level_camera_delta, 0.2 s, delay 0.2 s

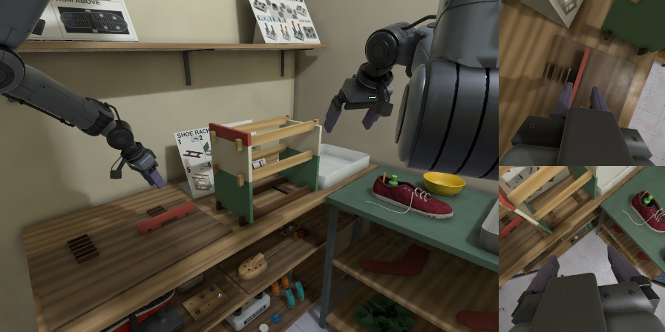R 240 160 668, -11 83 55, 98 0 20, 94. L -324 383 839, 26 90 35, 79 0 -61, 36. Base. Camera 565, -1 37 93, 100 3 0

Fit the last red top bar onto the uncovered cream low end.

R500500500 L473537490500516500500 B500500500
